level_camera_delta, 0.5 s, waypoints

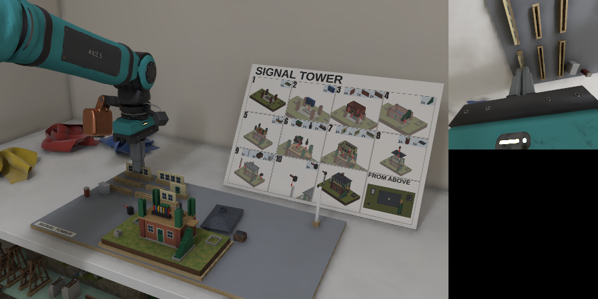R -195 409 940, 0 100 0, -44 0 -90, 2. Camera 450, 1 36 93, 100 -2 0

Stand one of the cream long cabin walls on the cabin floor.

R501476499500500500498
